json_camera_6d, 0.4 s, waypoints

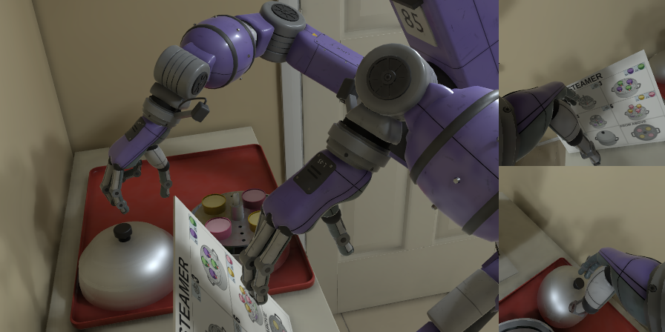R -180 53 959, 9 85 51, -91 28 -31, 57, tips 15 11 124, 24 82 126, 6 82 126, -10 41 66. L 56 108 629, 7 86 51, 91 -26 31, 96, tips 15 12 123, 21 -106 124, 4 -106 125, -13 -107 122. Base. Camera 693, -7 -86 -51
{"right": {"position": [-0.180, 0.053, 0.959], "rotation": [0.403, 0.440, -0.802, -0.911, 0.277, -0.306], "gripper": 0.057, "thumb": [0.015, 0.011, 0.124], "index": [0.024, 0.082, 0.126], "middle": [0.006, 0.082, 0.126], "ring": [-0.010, 0.041, 0.066]}, "left": {"position": [0.056, 0.108, 0.629], "rotation": [-0.400, -0.446, 0.801, 0.914, -0.261, 0.311], "gripper": 0.096, "thumb": [0.015, 0.012, 0.123], "index": [0.021, -0.106, 0.124], "middle": [0.004, -0.106, 0.125], "ring": [-0.013, -0.107, 0.122]}, "base": [0.000, 0.000, 0.000]}

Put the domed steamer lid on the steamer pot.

{"right": {"position": [-0.224, 0.073, 0.970], "rotation": [0.396, 0.445, -0.803, -0.915, 0.258, -0.309], "gripper": 0.057, "thumb": [0.015, 0.011, 0.125], "index": [0.024, 0.083, 0.126], "middle": [0.006, 0.082, 0.125], "ring": [-0.010, 0.041, 0.066]}, "left": {"position": [0.056, 0.107, 0.629], "rotation": [-0.399, -0.447, 0.801, 0.914, -0.262, 0.310], "gripper": 0.096, "thumb": [0.015, 0.012, 0.123], "index": [0.021, -0.107, 0.123], "middle": [0.004, -0.106, 0.125], "ring": [-0.013, -0.107, 0.122]}, "base": [0.000, 0.000, 0.000]}
